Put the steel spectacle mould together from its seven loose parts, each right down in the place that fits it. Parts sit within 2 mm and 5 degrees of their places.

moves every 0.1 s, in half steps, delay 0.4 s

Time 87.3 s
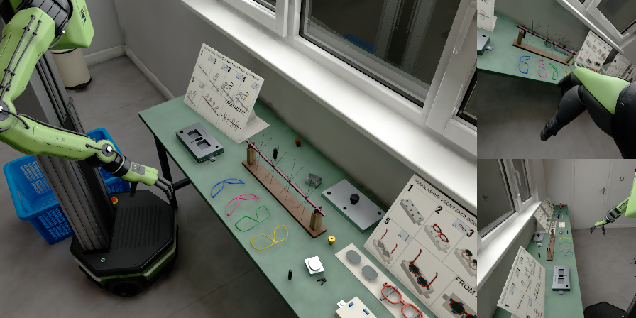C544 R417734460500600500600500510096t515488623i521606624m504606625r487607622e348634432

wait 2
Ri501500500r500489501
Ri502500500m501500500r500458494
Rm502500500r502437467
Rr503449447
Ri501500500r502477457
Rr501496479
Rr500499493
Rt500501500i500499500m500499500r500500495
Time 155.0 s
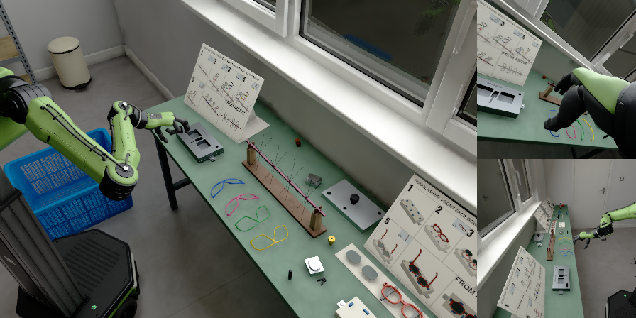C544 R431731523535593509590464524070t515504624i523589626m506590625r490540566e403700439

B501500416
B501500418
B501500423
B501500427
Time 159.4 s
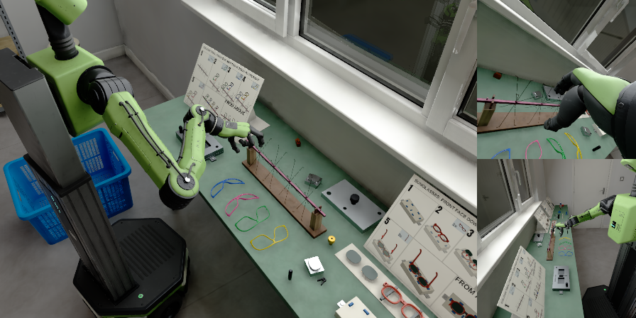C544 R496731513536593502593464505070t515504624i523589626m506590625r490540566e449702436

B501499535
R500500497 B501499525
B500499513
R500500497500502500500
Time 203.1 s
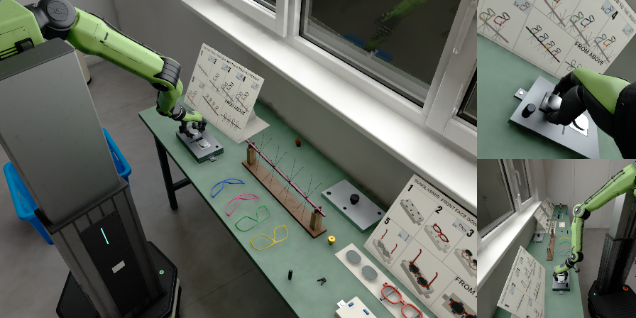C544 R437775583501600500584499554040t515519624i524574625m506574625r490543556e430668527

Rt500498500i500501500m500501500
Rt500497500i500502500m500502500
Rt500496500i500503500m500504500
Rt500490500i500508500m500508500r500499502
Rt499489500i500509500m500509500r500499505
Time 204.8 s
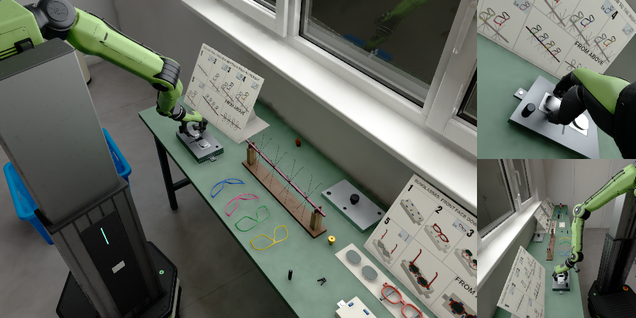C544 R437775583501600500584499554039t516524623i523578625m506577624r490540563e430668526

R500482500500494500500t500512500i500489500m500490500
R503456500502488499500i500488500m500488500
R501444492502494496500t500506500i500498500m500498500
R500452477503510490500t500499500i500499500m500499500
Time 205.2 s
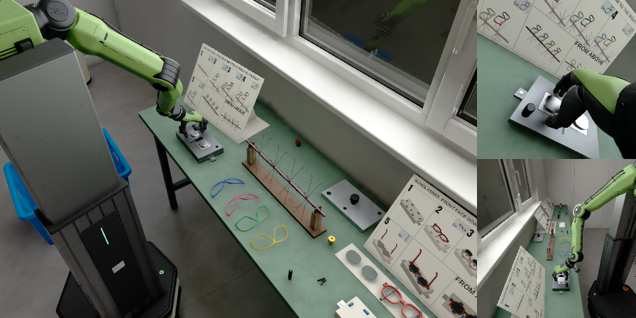C544 R437775583501600500584499554057t515511624i524583625m506583625r490540566e430668526

R497466470505524486500t500499500i500499500m500499500
R497476467506532485500t501510498i499493499m500492498r500500498
R496482465506534485500t500504500i500497500m500496500r500499500
R495482464506534485500t501507499i500497499m500497499r500500499
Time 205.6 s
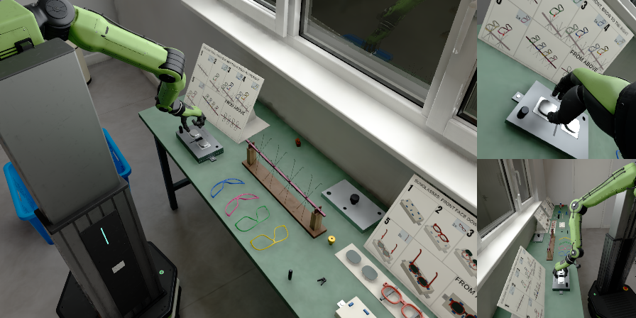C544 R437766582503600501582497557039t515521624i524574625m506575625r490540566e435661528

R496480465506532485500t500496501i500501501m500501501r500500501
R494478467506528485500t500502500i500499500m500499500
R493480472505524486500t499497501i500501501m500501501
R496484478504518489500
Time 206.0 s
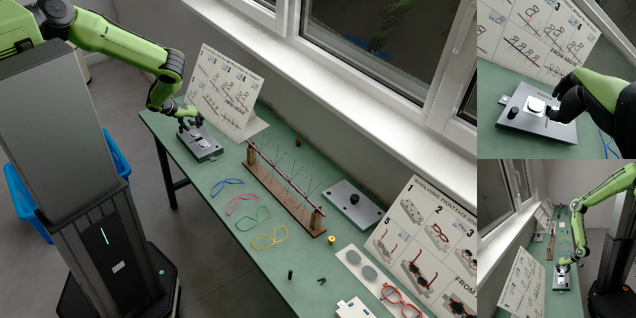C544 R437761575514599504592486537029t515525624i524570625m506569625r490540565e436660526

R496490485502512493500
Rt500499500
hold
hold
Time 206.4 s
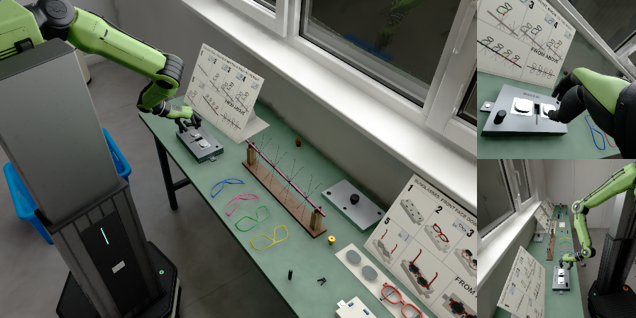C544 R436757569524597504595475518030t515525624i524570625m506570625r490540566e434663523

R500500500
hold
hold
R501500502
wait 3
B497500497
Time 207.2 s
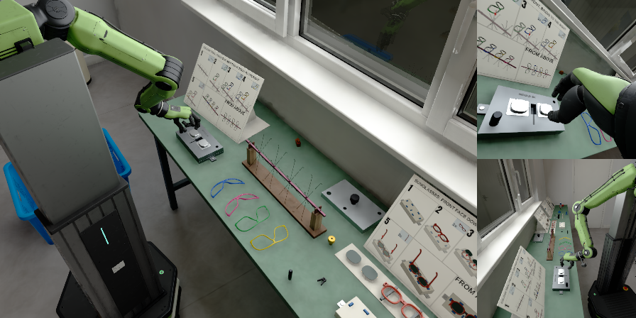C544 R436756567527596504595473515032t515523624i524570626m506570625r490540566e433664522

B489500490
B479500480
B468501469
R507500492 B459502459
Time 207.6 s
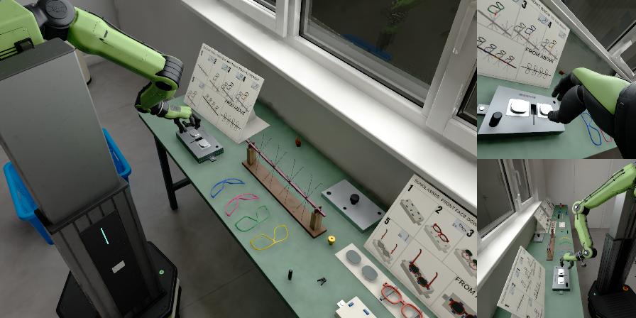C544 R437756567527596504595473515032t515523624i524570626m506570625r490540566e433664522

B450502452
B443503447
B437503440
B433504434
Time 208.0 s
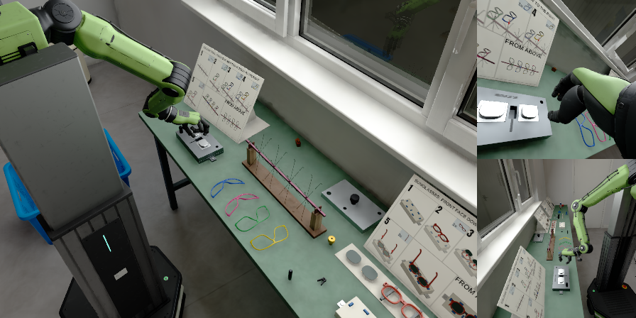C544 R449756555527596502596473508032t515523624i524570626m506570625r490540566e441664513

B430504432
B428505430
B428505431
R499498498 B430505433
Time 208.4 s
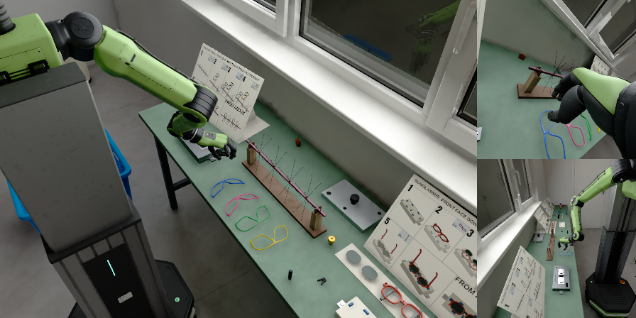C544 R477756518527596498596473493032t515523624i524570626m506570625r490540566e461664480

B433504437
B438504442
B444503447
B451502454
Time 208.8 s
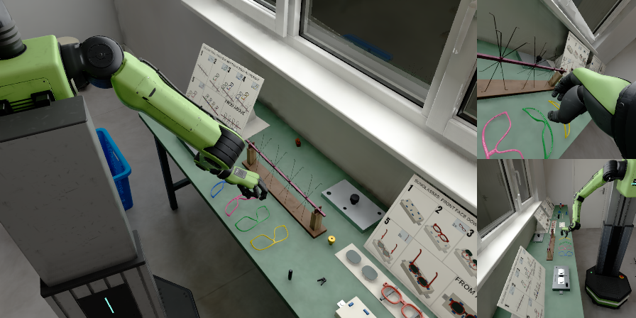C544 R503756468526596493593473474032t515523624i524570626m506570625r490540566e479664434

B459502462
B469501470
B479501480
R498500507 B490501491
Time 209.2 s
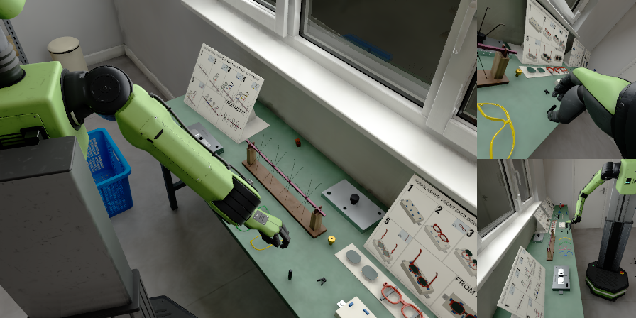C544 R516756422524596489587473459032t515523624i524570626m506570625r490540566e487664392

R499500508
hold
hold
hold
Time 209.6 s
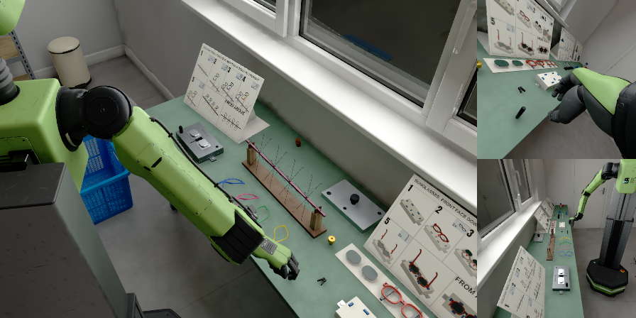C544 R520756400523596487584473452032t515523624i524570626m506570625r490540566e489664369

hold
hold
hold
R508504507501492504500 B500500500
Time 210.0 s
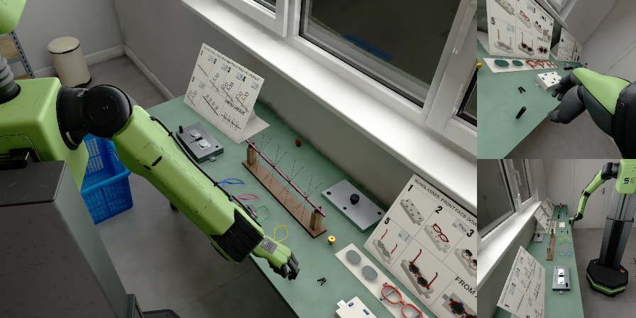C544 R520756402523596486584473452032t515523624i524570626m506570625r490540566e489664368

R515508509503482508500
R521510511504476512500
R520512512505472513500
R518512516505470516500
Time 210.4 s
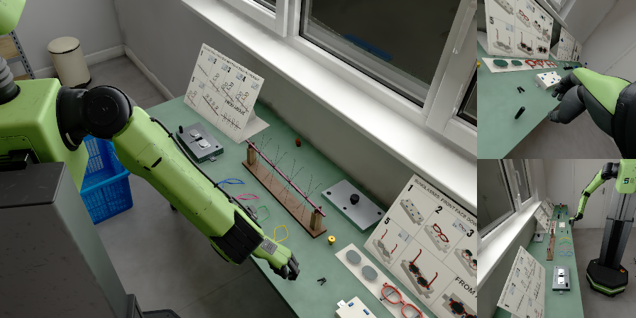C544 R520756401523596487584473452032t515523624i524570626m506570625r490540566e489664368

R515510516505470516500
R514508515504470515500
R510506513504472515500
R507506512503476513500
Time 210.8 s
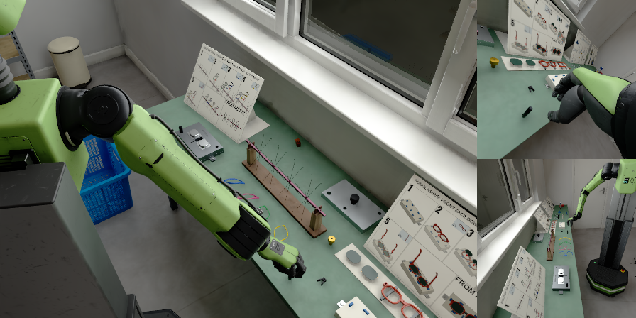C544 R524759404516598493593483467032t515523624i524570626m506570625r490540566e492660368

R505506509503480510500
R503510508502486509500
R502512506501490507500
R498508504501494504500
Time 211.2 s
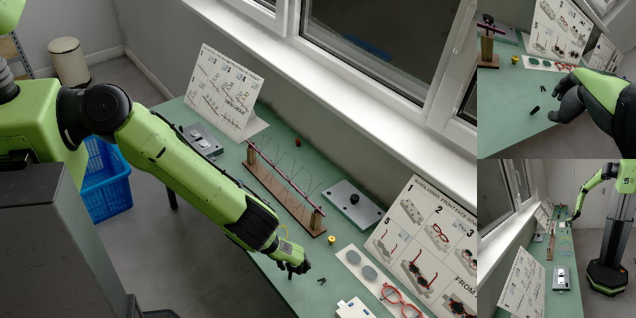C544 R526761407506600498599494487032t515523624i524570626m506570625r490540566e496655368

R500502500
hold
hold
hold
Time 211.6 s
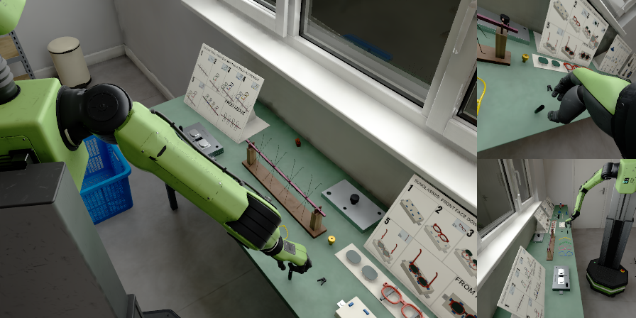C544 R526763409500600499600500497032t515523624i524570626m506570625r490540566e497654369

R502518509502504499500
R504536518502508499500
R502550519502512499500
R500550513500514500500t500504500i500495500m500496500
R499540506500514500500i500497499m500498499
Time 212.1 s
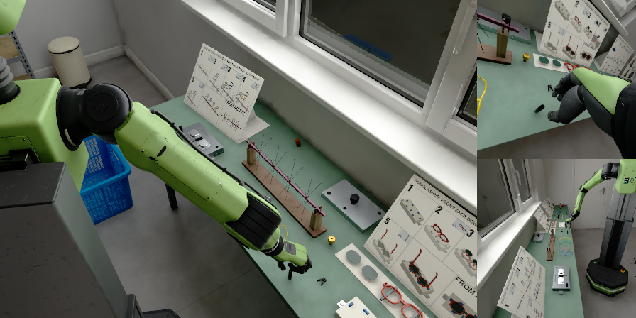C544 R526763409500600500600500497032t515523624i524570626m506570625r490540566e497654369

R500526503500510500500t501509499i499495499m500496499r500500498
R500514500500506500500t500501500i500498500m500499500r500501500
Rt500505499i500496500m500497500r500500499
Rt500498501i500500501m500499501r500500501
